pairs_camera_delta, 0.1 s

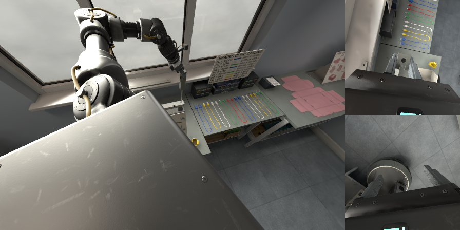R 239 854 581, 0 55 83, -17 82 -55, 110. L 70 -261 733, 48 37 79, 25 81 -53, 28. Base. Head 55 57. Camera 1608, 0 -55 -84

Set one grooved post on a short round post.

R: position x=+0 y=+0 z=+0 | L: position x=+0 y=+19 z=+31 rotation rx=-0.2 ry=-0.1 rz=+0.0 grip=-28 | base forward=+0 left=+0 turn_left=+0.0
